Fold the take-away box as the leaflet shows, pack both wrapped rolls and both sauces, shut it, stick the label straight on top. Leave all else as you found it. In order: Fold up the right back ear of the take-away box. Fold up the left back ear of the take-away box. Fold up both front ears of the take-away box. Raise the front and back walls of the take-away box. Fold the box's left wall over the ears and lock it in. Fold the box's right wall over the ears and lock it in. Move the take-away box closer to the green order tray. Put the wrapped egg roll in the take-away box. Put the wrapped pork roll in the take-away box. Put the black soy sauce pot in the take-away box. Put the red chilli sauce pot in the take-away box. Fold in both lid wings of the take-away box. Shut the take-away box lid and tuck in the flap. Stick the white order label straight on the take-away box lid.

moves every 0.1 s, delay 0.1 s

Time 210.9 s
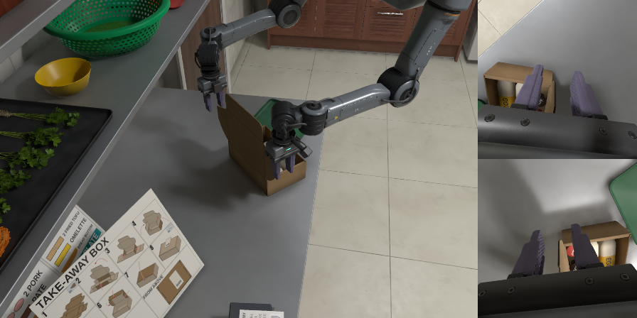C542 R460745593501600500584499554039e526675638 L518745502500600501416501446040e602688531

hold
R502501496 L499500503500499500500
R505501492501501500500 L496501508
R510501485 L492501514500498499500
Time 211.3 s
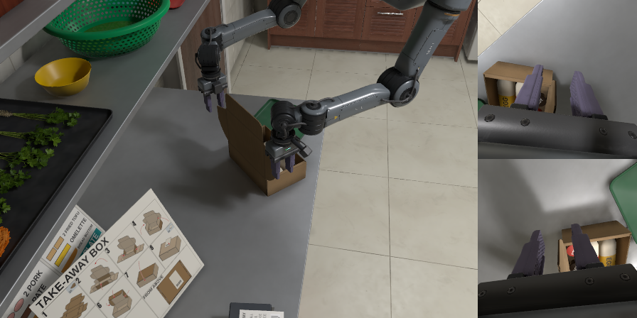C542 R461746591501600501584499554039e527675638 L517746504501600501416501445040e602688531

R512502481501501499500 L489501517
R511502483 L489501516
R507501489 L492501511
R504501495 L496501506
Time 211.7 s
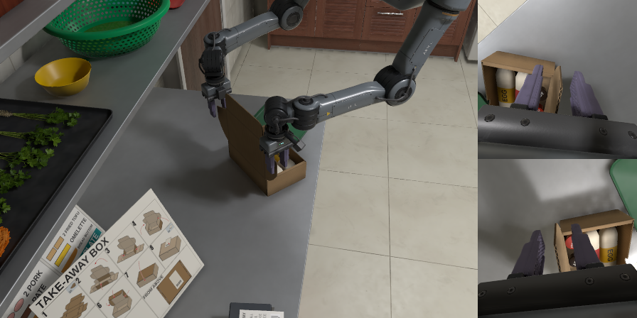C542 R465746584502600502585498553039e528675634 L513746510502600500417502444040e599687532

hold
hold
R500500500500500500461 L500500500500500500460
hold
hold
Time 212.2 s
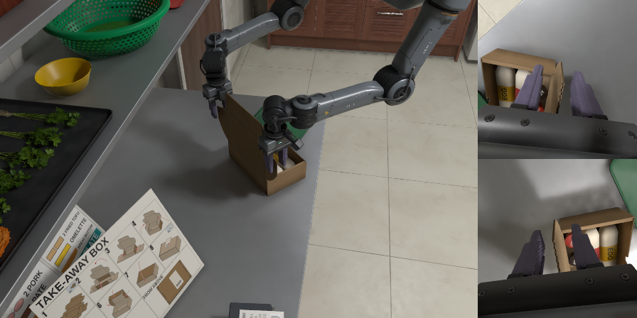C542 R466746584502600502585498553039e528675634 L513746511502600501417502444036e599687532

hold
hold
hold
hold
